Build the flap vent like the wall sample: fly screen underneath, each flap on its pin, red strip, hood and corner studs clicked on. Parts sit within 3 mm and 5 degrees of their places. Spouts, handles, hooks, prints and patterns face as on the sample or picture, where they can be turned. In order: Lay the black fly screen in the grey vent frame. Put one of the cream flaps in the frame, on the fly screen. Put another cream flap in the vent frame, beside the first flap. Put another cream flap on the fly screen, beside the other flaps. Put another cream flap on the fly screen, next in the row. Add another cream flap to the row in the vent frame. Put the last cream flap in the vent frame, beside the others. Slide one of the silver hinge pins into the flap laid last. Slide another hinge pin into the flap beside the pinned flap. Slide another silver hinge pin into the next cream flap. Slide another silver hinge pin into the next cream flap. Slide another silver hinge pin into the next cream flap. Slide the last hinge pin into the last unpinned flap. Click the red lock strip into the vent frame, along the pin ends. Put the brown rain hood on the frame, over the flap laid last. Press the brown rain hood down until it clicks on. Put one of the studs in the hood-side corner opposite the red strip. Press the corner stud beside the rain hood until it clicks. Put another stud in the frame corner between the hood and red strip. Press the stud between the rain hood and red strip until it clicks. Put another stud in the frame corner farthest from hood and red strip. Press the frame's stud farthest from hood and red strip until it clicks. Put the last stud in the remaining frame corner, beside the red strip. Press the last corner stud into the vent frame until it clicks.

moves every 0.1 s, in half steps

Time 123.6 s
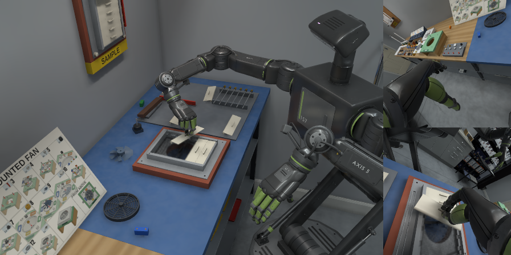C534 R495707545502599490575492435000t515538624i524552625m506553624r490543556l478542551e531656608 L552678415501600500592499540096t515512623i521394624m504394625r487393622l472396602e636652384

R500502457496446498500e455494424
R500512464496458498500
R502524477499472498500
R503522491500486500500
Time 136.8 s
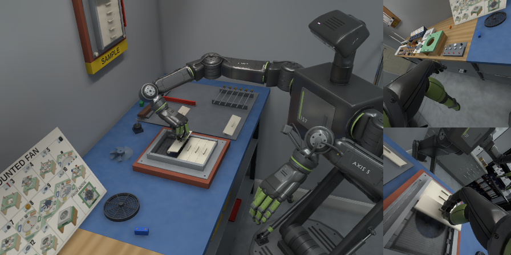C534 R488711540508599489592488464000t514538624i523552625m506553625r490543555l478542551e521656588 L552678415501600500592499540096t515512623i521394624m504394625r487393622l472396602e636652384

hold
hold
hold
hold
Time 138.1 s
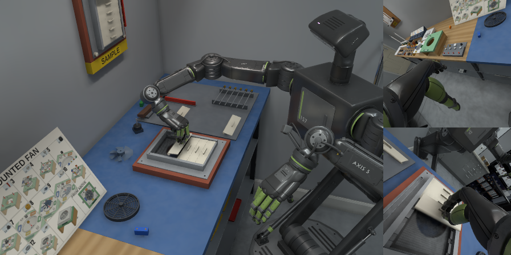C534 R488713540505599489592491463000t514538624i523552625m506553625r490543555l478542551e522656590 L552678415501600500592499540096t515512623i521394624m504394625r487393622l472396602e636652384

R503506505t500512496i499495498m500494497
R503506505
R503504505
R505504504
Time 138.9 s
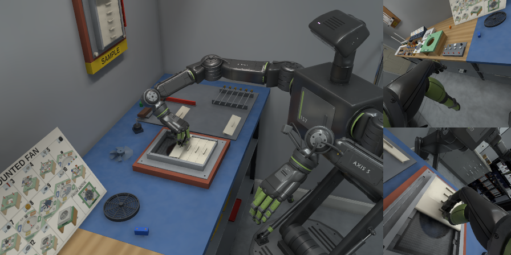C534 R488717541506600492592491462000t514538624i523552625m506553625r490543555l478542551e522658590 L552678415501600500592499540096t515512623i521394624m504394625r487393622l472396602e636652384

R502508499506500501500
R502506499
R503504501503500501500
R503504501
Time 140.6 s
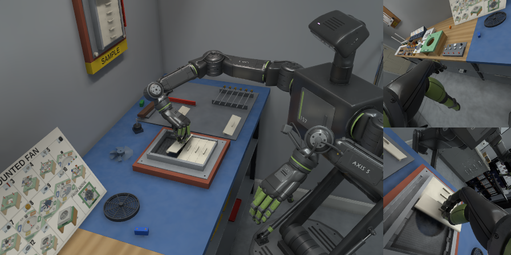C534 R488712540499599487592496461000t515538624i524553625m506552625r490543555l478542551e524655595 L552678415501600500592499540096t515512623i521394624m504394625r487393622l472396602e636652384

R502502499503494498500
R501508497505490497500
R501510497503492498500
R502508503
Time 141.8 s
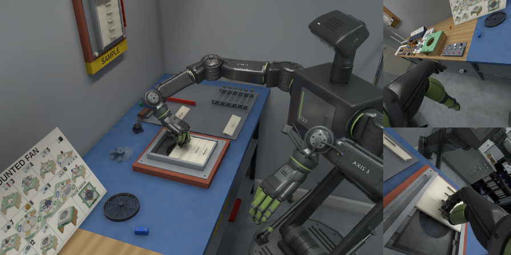C534 R488718540503600495594495465000t515538624i524553625m506552625r490543555l478542551e522657589 L552678415501600500592499540096t515512623i521394624m504394625r487393622l472396602e636652384

R502506499504500502500
R502502499
R502502499501500502500
hold
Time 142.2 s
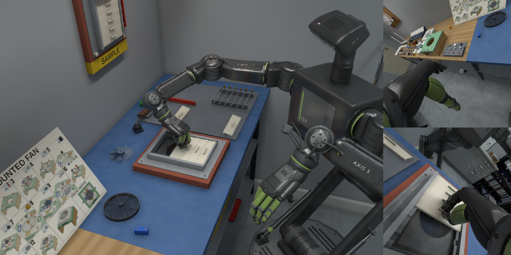C534 R488718540502600496594497465000t515538624i524553625m506552625r490543555l478542551e521657589 L552678415501600500592499540096t515512623i521394624m504394625r487393622l472396602e636652384

hold
hold
R501492502497500499500
R501484502494500499500
R501476502491500501500
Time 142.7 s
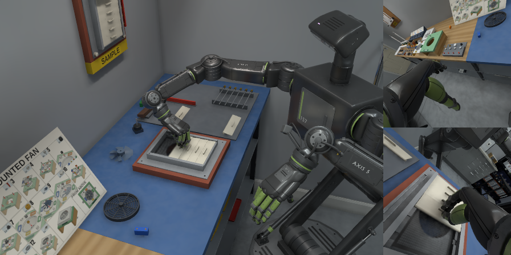C534 R488717540502600494594496465000t515538624i524553625m506552625r490543555l478542551e522657589 L552678415501600500592499540096t515512623i521394624m504394625r487393622l472396602e636652384

R501474502491500501500
R501478502493500500500
R500482500494500502500
R500486500e501490502
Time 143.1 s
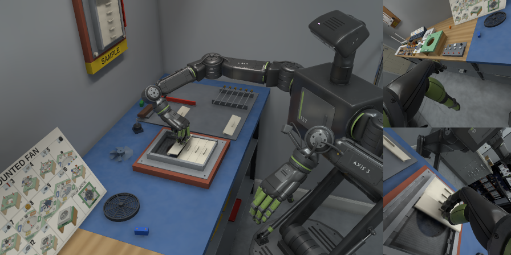C534 R488713540502599489594495465000t515538624i524553625m506552625r490543555l478542551e522656591 L552678415501600500592499540096t515512623i521394624m504394625r487393622l472396602e636652384

R502490499497500499500
hold
R503498501t500512496i498494498m500494497
hold
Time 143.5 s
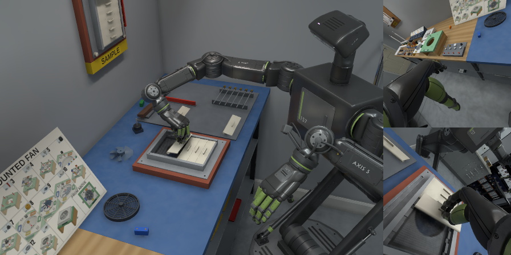C534 R488712540502599487594494466000t515538624i524553625m506552625r490543555l478542551e522655592 L552678415501600500592499540096t515512623i521394624m504394625r487393622l472396602e636652384

hold
R503504501503500501500
R503508501
R504510502
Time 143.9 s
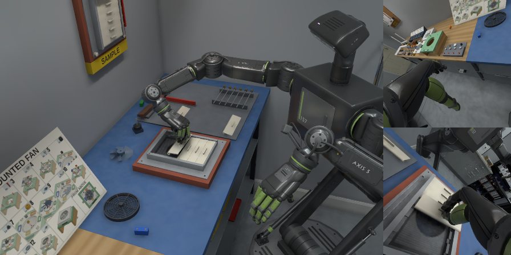C534 R488713540502599489594494465000t514538624i523552625m506552625r490543555l478542551e522655591 L552678415501600500592499540096t515512623i521394624m504394625r487393622l472396602e636652384

R503508505
R503504505
R503502505
R504504502503498501500
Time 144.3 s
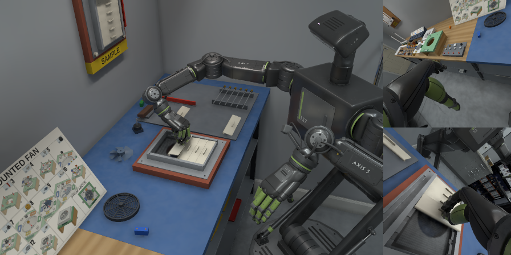C534 R488714541502599489594494465000t514538624i523552625m506552625r490543555l478542551e523656592 L552678415501600500592499540096t515512623i521394624m504394625r487393622l472396602e636652384

R503506501504498499500
R502508499506500498500
R502510499506500498500
R502510499506500498500
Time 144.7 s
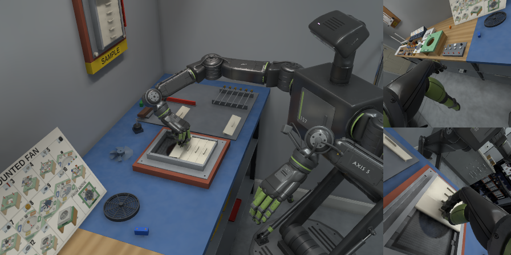C534 R488717540503600493594495466000t514538624i523552625m506552625r490543555l478542551e522657590 L552678415501600500592499540096t515512623i521394624m504394625r487393622l472396602e636652384

R502508499507500500500
R502506499
R502506499501500502500
hold
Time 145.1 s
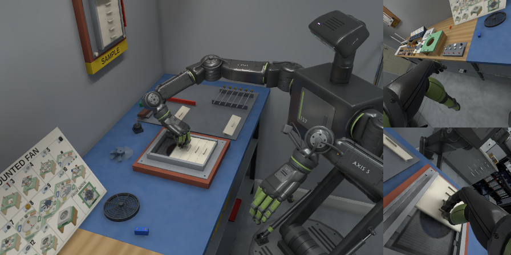C534 R488718540503600496594496466000t514538624i523552625m506552625r490543555l478542551e521657589 L552678415501600500592499540096t515512623i521394624m504394625r487393622l472396602e636652384

hold
R500492500498500501500
R501484502494502502500
R501476502491502501500
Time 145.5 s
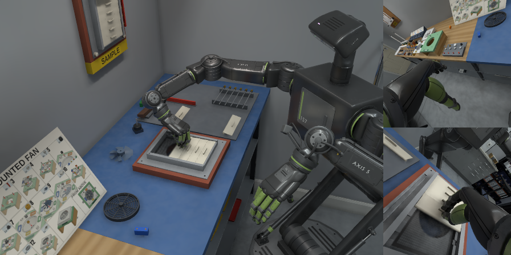C534 R488717540502600494594496465000t514538624i523552625m506552625r490543555l478542551e522657590 L552678415501600500592499540096t515512623i521394624m504394625r487393622l472396602e636652384

R501474502490500499500
R501476502490500499500
R501482502493502500500
R502488499
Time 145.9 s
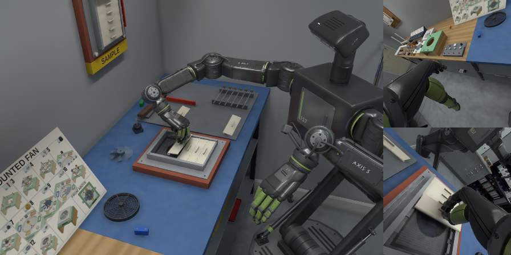C534 R488713540502599488593494465000t514538624i523552625m506552625r490543555l478542551e523656592 L552678415501600500592499540096t515512623i521394624m504394625r487393622l472396602e636652384

R502492499497500499500
hold
hold
hold
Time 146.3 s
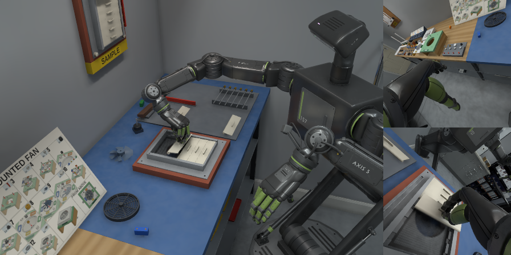C534 R488712540503599486593493465000t514538624i523552625m506552625r490543555l478542551e523656592 L552678415501600500592499540096t515512623i521394624m504394625r487393622l472396602e636652384

R503502501503500501500t501513495i499495498m499495497e499492496
R502506499506502501500
R502506499
R504508502
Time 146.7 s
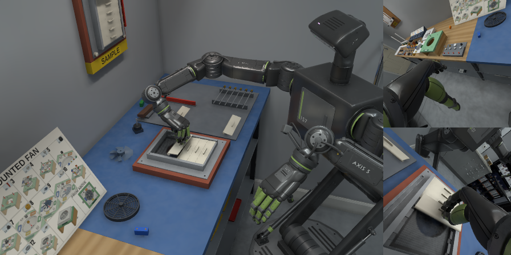C534 R488713540502599489593494464000t514538624i524553625m505553625r490543555l478542551e522655591 L552678415501600500592499540096t515512623i521394624m504394625r487393622l472396602e636652384

R504506507
R504504507
R505504504
R503506501502500499500
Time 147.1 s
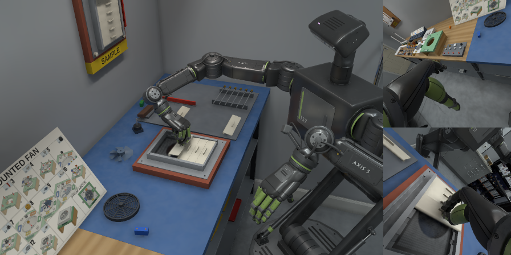C534 R489715541502599489593494464000t514538624i524552625m505553625r490543555l478542551e523656592 L552678415501600500592499540096t515512623i521394624m504394625r487393622l472396602e636652384

R500508500505500497500
R501508497508500497500
R501510497507500500500
R502508499506500501500
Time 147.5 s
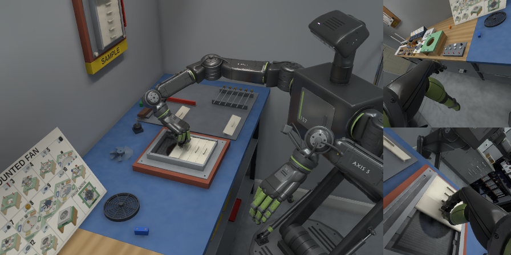C534 R488717540503600494593495464000t514538624i524552625m505553625r490543555l478542551e522657590 L552678415501600500592499540096t515512623i521394624m504394625r487393622l472396602e636652384

R502506499
R502504499503500501500
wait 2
Rt501506498i499497499m500497499
Rt500501500i500500501m500500501
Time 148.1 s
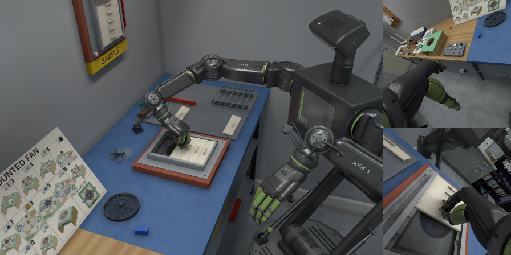C534 R488718540503600496593495464000t514538624i524552625m505553625r490543555l478542551e521657589 L552678415501600500592499540096t515512623i521394624m504394625r487393622l472396602e636652384

Rt500498500i500502500m500502500
R503498501t500496500i500505500m500504500
R503484501t500495500i501509499m500507499r500499502l500499501
R501466504500504500500t501495500i500510499r500498506l501498505
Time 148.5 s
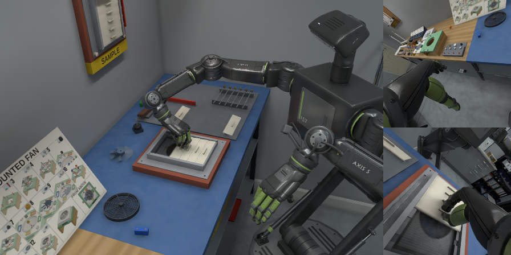C534 R488717540503600496593495464008t514534624i524557625m505557625r490543556l478542551e521657589 L552678415501600500592499540096t515512623i521394624m504394625r487393622l472396602e636652384

R500458519500520500500t501499500i500505500r500499504l500499503
R500462533499538498500m501502500r500497504l501498505
R501478545497550499500i500499501r500499505l500499504e532488567
R501494552496556498500
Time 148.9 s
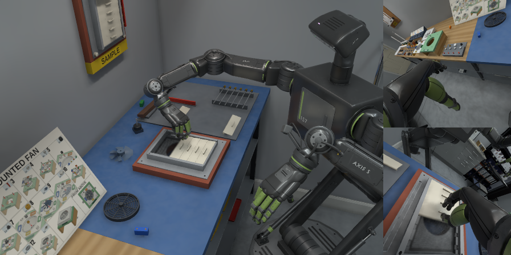C534 R488710546503600495581495442014t515533624i524562625m506561625r490539562l479539557e526654599 L552678415501600500592499540096t515512623i521394624m504394625r487393622l472396602e636652384

R499502553498560497500i500499500r500501503l500500502
R501504552498560497500r500500502
R500500550496560498500r500500501l501500501
R501500549497558499500
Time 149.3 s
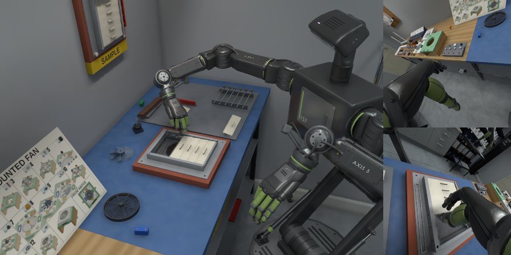C534 R487711558502600491547491412013t515533624i524561625m506561625r490540566l479539559e537656615 L552678415501600500592499540096t515512623i521394624m504394625r487393622l472396602e636652384

R502502551497558499500
R501502552497560499500
R501500552497560499500
R501500549496558501500
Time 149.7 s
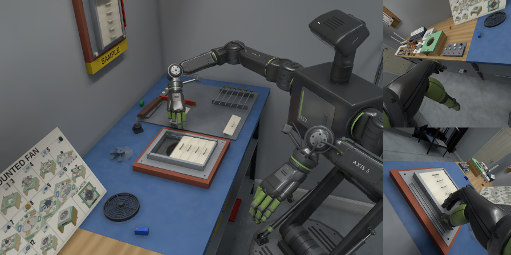C534 R487712569498599489504489401013t515533624i524561625m506561625r490540566l479539559e551657628 L552678415501600500592499540096t515512623i521394624m504394625r487393622l472396602e636652384

R501500549496558501500
R502500551496558501500
R502502551497558502500e567510530
R501502549498560501500e568512527
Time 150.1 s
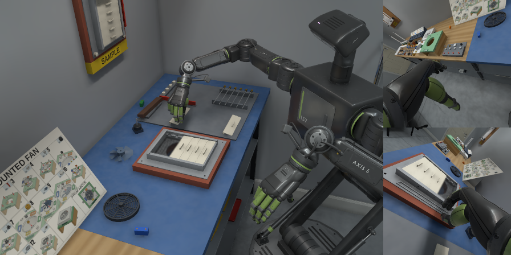C534 R487713580493599488461486409013t515533624i524561625m506561625r490540566l479539559e566659636 L552678415501600500592499540096t515512623i521394624m504394625r487393622l472396602e636652384

R503500548498560501500e564510521
R501500549497558502500e560506518
R500500548497558502500e552500514
R500502548498560501500e548496512
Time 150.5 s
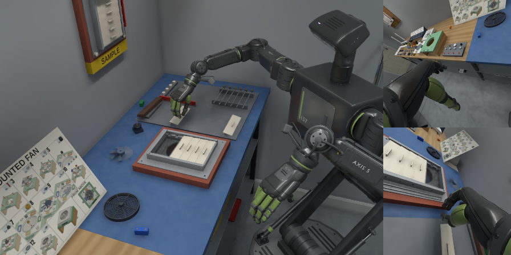C534 R486713591487599491426484435013t515533624i524561625m506561625r490540566l479539559e578660640 L552678415501600500592499540096t515512623i521394624m504394625r487393622l472396602e636652384

R500502548498560504500
R500502548498560504500
R500500548499560503500
R500500548499560503500e520508501
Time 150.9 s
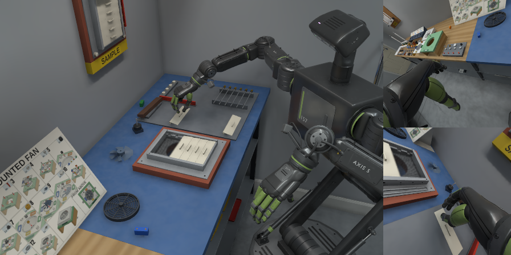C534 R486714601482598495407482469013t515533624i524561625m506561625r490540566l479539559e586659642 L552678415501600500592499540096t515512623i521394624m504394625r487393622l472396602e636652384

R498502549499560503500e512518500
R498502549501560504500
R498506544501558504500
R498514542501552504500
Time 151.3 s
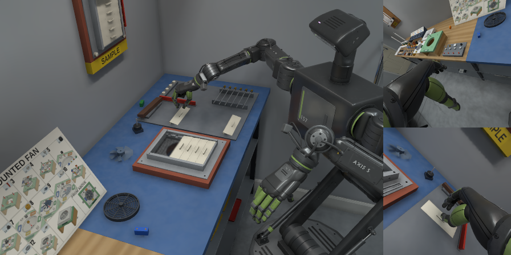C534 R486715613480598504404479518013t515533624i524561625m506561625r490540566l479539559e587661642 L552678415501600500592499540096t515512623i521394624m504394625r487393622l472396602e636652384

R498520530499538503500
R499524517501522502500
R500516507501510502500
hold
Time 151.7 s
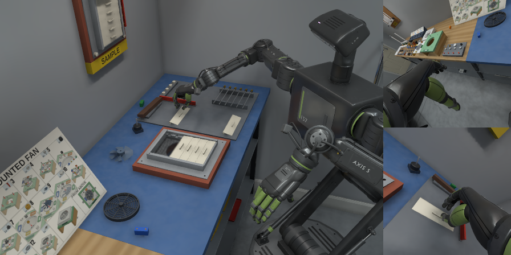C534 R485720618479597508410477536013t515533624i524561625m506561625r490540566l479539559e584662641 L552678415501600500592499540096t515512623i521394624m504394625r487393622l472396602e636652384

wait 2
R501498497
R501500497
R502510499
R503522498499500498500
